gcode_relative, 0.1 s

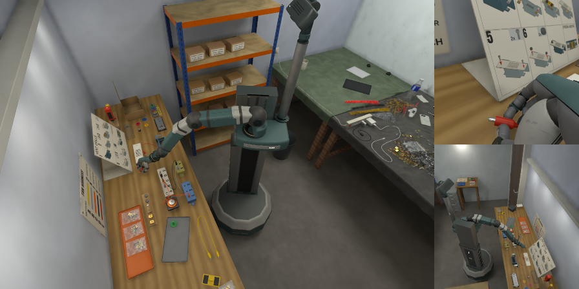R 180 -737 27, 49 -30 -82, -51 -86 0, 2, tips 18 33 106, 18 57 108, 6 44 67. Base. Camera 1029 -130 1311, -66 -6 -75, -9 100 0

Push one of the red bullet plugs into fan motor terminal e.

G91 G1 X-0.2 Y0.4 Z7.4 A-0.1 B0.7 C0.8 S0.2
M100 (thumb) 0.3 1.0 -0.5
